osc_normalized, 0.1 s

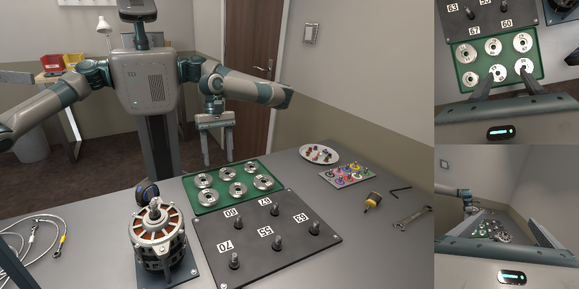R 670 -232 418, 28 96 -7, 94 -26 20, 128. L 565 238 83, 31 1 -95, 11 -99 3, 75. Camera 1193 98 523, -84 18 -50, 22 98 -1

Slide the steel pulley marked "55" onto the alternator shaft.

[0.000, 0.000, 0.000, 0.000, 0.000, 0.000, -1.00, -0.013, 0.086, 0.000, -0.007, 0.019, 0.106, -0.18]
